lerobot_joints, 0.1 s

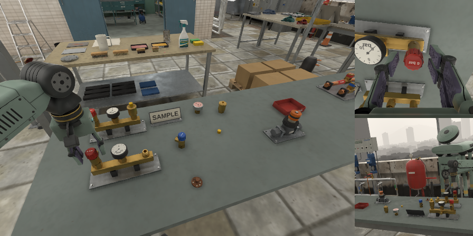R joints -92 104 73 115 70 99 137, 580 215 137, 0 0 -100, -26 96 0, 54. Torso joints 618. Base. Head -7 40. Camera 240 -11 537, 76 -10 -65, -13 -99 0
{"j1.pos": -91.6, "j2.pos": 103.6, "j3.pos": 72.5, "j4.pos": 115.1, "j5.pos": 69.9, "j6.pos": 99.2, "j7.pos": 137.4, "grip.pos": 45, "t1.pos": 618.4, "forward.pos": 0.0, "left.pos": 0.0, "turn_left.pos": 0.0, "pan.pos": -7.2, "tilt.pos": 40.2}

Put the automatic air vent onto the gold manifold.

{"j1.pos": -91.5, "j2.pos": 104.1, "j3.pos": 71.8, "j4.pos": 114.6, "j5.pos": 69.3, "j6.pos": 99.8, "j7.pos": 137.5, "grip.pos": 45, "t1.pos": 618.4, "forward.pos": 0.0, "left.pos": 0.0, "turn_left.pos": 0.0, "pan.pos": -7.1, "tilt.pos": 40.2}
